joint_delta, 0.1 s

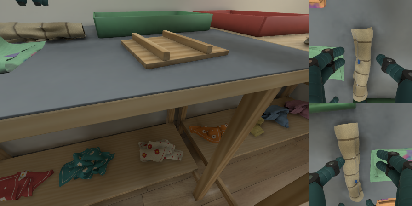R joints 131 19 -75 60 98 -95 -114, 537 116 82, -2 0 -100, -100 -6 2, 58, tips 0 -38 145, 12 37 146, -12 37 146. L joints 124 77 -83 96 -76 89 50, 549 258 80, -1 0 -100, 100 6 -1, 58, tips 0 38 145, 12 -37 147, -12 -37 146. Torso joints 316. Base. Head -15 38. Camera 170 -22 70, 76 -20 -62, -26 -97 0

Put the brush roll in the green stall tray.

R499464497430486509458501t500500500i500500500m500500500 L493492498495493492501501t500500500i500500500m500500500 B500500500
